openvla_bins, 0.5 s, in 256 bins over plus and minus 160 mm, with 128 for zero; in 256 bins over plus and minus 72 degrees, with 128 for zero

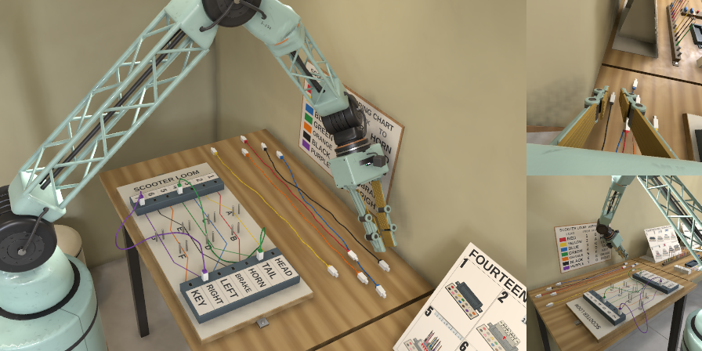R 308 166 1391, 33 94 5, -83 31 -47, 27. Camera 1029, 4 -80 -59

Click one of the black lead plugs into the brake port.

129 131 130 127 128 128 39
